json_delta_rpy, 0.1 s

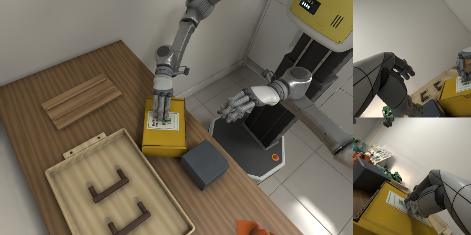R 648 -68 80, 39 53 -75, 43 61 66, 0, tips 19 53 131, 26 60 137, 6 57 137, -11 52 132. L 507 90 192, 71 -5 -70, -70 5 -71, 69, tips 12 -9 134, 25 -93 136, 7 -93 135, -11 -94 131. Base. Camera 880 317 751, -34 -44 -83, -85 52 7

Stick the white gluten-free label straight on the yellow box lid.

{"right": {"position": {"x": -12.9, "y": -0.4, "z": -0.6}}, "left": {"position": {"x": -0.1, "y": -0.6, "z": 0.1}}}
